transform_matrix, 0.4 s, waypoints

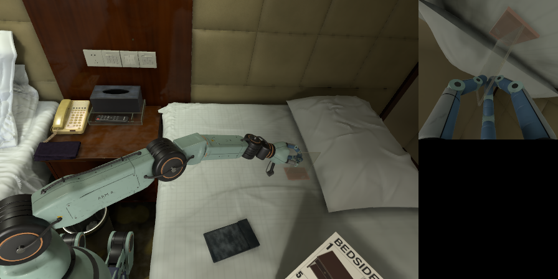R 354 -853 683, 11 -92 -37, 99 12 0, 0, tips 0 -11 146, 6 4 146, -5 4 146. Base. Camera -297 -386 1444, 70 -9 -71, -6 -100 7
matrix: -0.049 0.993 0.111 0.354 0.369 0.121 -0.922 -0.853 -0.928 -0.004 -0.372 0.683; gripper: 0.000; thumb: 0.000 -0.011 0.146; index: 0.006 0.004 0.146; middle: -0.005 0.004 0.146
base: 0.000 0.000 0.000

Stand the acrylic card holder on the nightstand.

matrix: -0.043 0.993 0.113 0.354 0.374 0.121 -0.920 -0.853 -0.927 0.003 -0.376 0.735; gripper: 0.024; thumb: 0.000 0.012 0.132; index: -0.021 -0.012 0.123; middle: 0.022 -0.013 0.123
